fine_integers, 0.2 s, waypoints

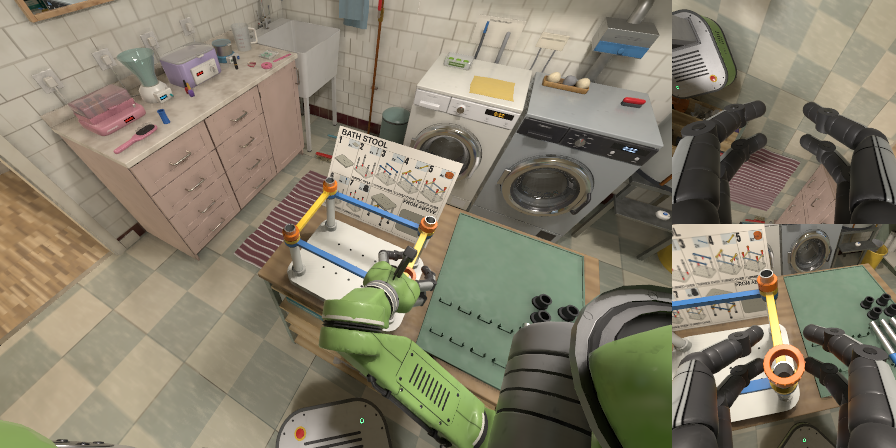R 349 -204 300, 54 -61 -58, -75 -67 0, 37, tips 19 -27 147, 18 26 147, -18 27 147, -18 -27 147. L 162 585 162, 0 0 -100, 26 97 0, 34, tips 18 25 146, 18 -25 146, -18 -25 147, -18 25 147. Base. Head -9 52. Camera 104 -11 805, 61 -10 -79, -17 -99 0
34901,-20396,30041,22788,-10215,11807,3686,1856,-2658,14684,1842,2628,14663,-1842,2661,14683,-1842,-2695,14660,16213,58502,16173,-4060,-31117,-26,3424,1823,2508,14649,1842,-2515,14642,-1842,-2504,14652,-1842,2500,14652,0,0,0,-1658,9085

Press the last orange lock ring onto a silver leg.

34951,-20402,29454,22818,-10211,11778,3709,1856,-2675,14689,1842,2653,14669,-1842,2318,14593,-1842,-2422,14621,16211,58519,16163,-4059,-31107,-21,3463,1823,2530,14655,1842,-2548,14650,-1842,-2466,14659,-1842,2461,14658,10,5,0,-1664,9086
